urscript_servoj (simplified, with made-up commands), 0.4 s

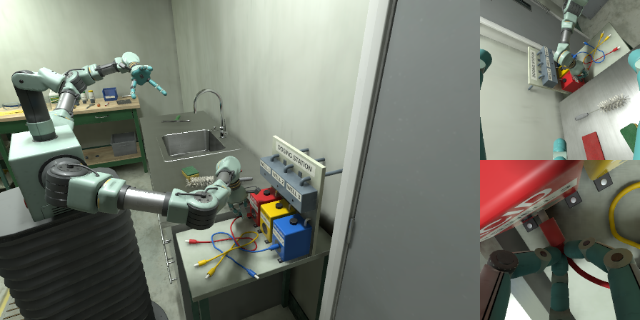R joints 72 40 -76 87 -147 102 -1, 598 -263 899, 21 -5 -98, -95 -26 -19, 0, tips 0 -8 143, 13 6 145, -2 1 145. L joints 146 55 -127 86 -26 86 150, 445 197 1391, 2 -93 -38, -89 16 -43, 142, tips 0 82 147, 71 -41 147, -71 -41 147. Torso joints 398. Base. Camera 52 -1006 1580, 54 73 -42, 80 -60 -2
right: servoj([1.2508, 0.6921, -1.3301, 1.5100, -2.5583, 1.7716, -0.0088])
right: rq_move(255)
right: set_thumb([0.000, -0.008, 0.143])
right: set_index([0.013, 0.006, 0.145])
right: set_middle([-0.002, 0.001, 0.145])
left: servoj([2.5511, 0.9611, -2.2157, 1.5081, -0.4466, 1.4994, 2.6267])
left: rq_move(0)
left: set_thumb([0.000, 0.082, 0.147])
left: set_index([0.071, -0.041, 0.147])
left: set_middle([-0.071, -0.041, 0.147])
set_torso([0.398])
set_base([0.000, 0.000, 0.0000])

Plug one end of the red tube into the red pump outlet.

right: servoj([1.2299, 0.6971, -1.3217, 1.5301, -2.6355, 1.6959, 0.0435])
right: rq_move(172)
right: set_thumb([0.000, 0.019, 0.122])
right: set_index([-0.026, -0.015, 0.106])
right: set_middle([0.037, -0.021, 0.098])
left: servoj([2.5459, 0.9571, -2.2153, 1.5021, -0.4459, 1.5014, 2.6232])
set_base([0.000, 0.000, 0.0001])
